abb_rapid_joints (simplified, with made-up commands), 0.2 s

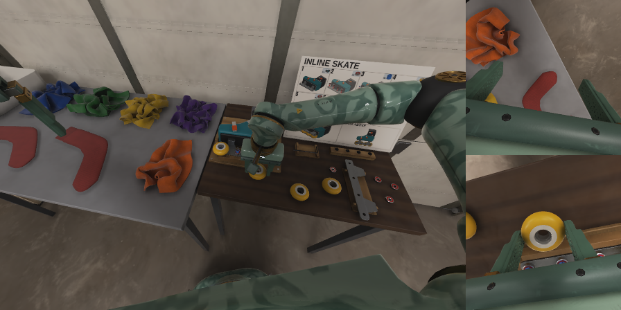R joints 96 36 -105 114 -127 91 -107, 428 -137 860, 1 -1 -100, 34 94 -1, 58. L joints 146 66 -116 118 155 -120 117, 398 321 1108, 0 0 -100, -45 89 0, 110. Torso joints 289. Base. Camera 159 -11 1316, 60 -10 -80, -16 -99 0
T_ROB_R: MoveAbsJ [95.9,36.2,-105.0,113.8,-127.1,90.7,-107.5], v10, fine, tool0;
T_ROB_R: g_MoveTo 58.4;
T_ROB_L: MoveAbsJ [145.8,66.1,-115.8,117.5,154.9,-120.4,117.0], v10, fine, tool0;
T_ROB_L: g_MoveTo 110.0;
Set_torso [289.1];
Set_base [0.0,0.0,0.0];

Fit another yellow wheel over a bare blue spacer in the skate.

T_ROB_R: MoveAbsJ [101.2,41.3,-104.5,110.4,-121.5,92.6,-118.1], v300, fine, tool0;
T_ROB_R: g_MoveTo 48.6;
Set_base [-0.1,0.1,0.0];
